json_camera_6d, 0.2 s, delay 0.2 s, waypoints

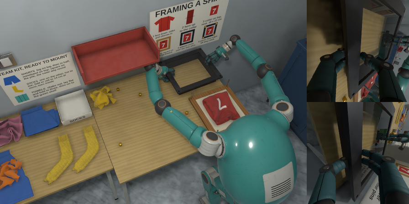R 384 -274 1949, -71 61 35, -57 -20 -80, 14, tips 0 -17 143, 12 15 145, -12 14 145. L 125 -175 1881, 63 18 76, 67 -62 -41, 13, tips 0 12 144, 12 -18 146, -12 -18 147. Base. Camera 1491, 1 -59 -81
{"right": {"position": [0.384, -0.274, 1.949], "rotation": [0.422, 0.764, -0.488, -0.567, -0.198, -0.800], "gripper": 0.014, "thumb": [0.000, -0.017, 0.143], "index": [0.012, 0.015, 0.145], "middle": [-0.012, 0.014, 0.145]}, "left": {"position": [0.125, -0.175, 1.881], "rotation": [-0.401, -0.762, 0.508, 0.670, -0.622, -0.405], "gripper": 0.013, "thumb": [0.000, 0.012, 0.144], "index": [0.012, -0.018, 0.146], "middle": [-0.012, -0.018, 0.147]}, "base": [0.000, 0.000, 0.000]}

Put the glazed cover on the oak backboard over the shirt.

{"right": {"position": [0.387, -0.274, 1.948], "rotation": [0.429, 0.766, -0.478, -0.567, -0.184, -0.803], "gripper": 0.000, "thumb": [0.000, -0.005, 0.140], "index": [0.012, 0.005, 0.142], "middle": [-0.012, 0.004, 0.141]}, "left": {"position": [0.133, -0.179, 1.878], "rotation": [-0.397, -0.766, 0.505, 0.666, -0.620, -0.415], "gripper": 0.001, "thumb": [0.000, 0.001, 0.139], "index": [0.012, -0.003, 0.142], "middle": [-0.012, -0.003, 0.141]}, "base": [0.000, 0.001, 0.000]}
